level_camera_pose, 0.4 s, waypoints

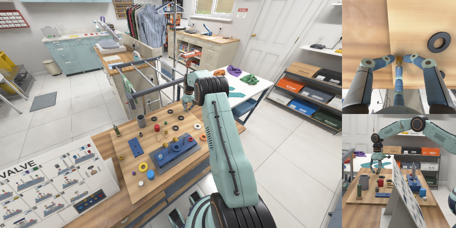R 126 599 678, 0 100 -1, -100 0 -5, 24, tips 0 -20 146, 17 10 146, -17 10 147. Base. Camera 634, 0 69 72, 100 0 0
R531650419500600499400500495024t500500500i500500500m500500500 B500500500

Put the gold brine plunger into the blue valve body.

R531650419500600499400500495008t500509501i493496501m509495500
